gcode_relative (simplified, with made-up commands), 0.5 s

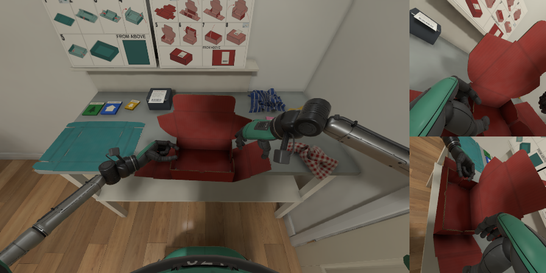R 412 -152 949, 9 -13 -99, 58 81 -6, 62, tips 15 4 125, 21 81 126, 4 82 125, -13 82 121, -28 83 109. L 456 114 871, -4 -98 -20, -100 4 0, 15, tips 19 -25 124, 17 -67 124, 6 -44 69, -10 -40 61, -21 -39 55. Base. Head 0 45. Camera 107 -1 1362, 66 0 -75, 0 -100 0

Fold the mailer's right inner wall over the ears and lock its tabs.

T1 G91 G1 X21.0 Y-83.0 Z-4.6 A5.3 B-14.9 C22.1 S54.2
T1 M100 (thumb) 0.2 4.9 -0.6
T1 M100 (index) 0.0 -0.3 -0.6
T1 M100 (middle) 0.0 -1.0 0.0
T2 G91 G1 X0.0 Y0.0 Z0.0 A0.0 B0.0 C0.0 S42.4
T2 M100 (thumb) -0.5 8.9 -0.2
T2 M100 (index) -0.8 -9.5 -0.1
T2 M100 (middle) 0.0 -0.1 -2.8
T2 M100 (ring) -0.3 -1.2 -2.2
T2 M100 (little) -1.1 -1.1 0.1
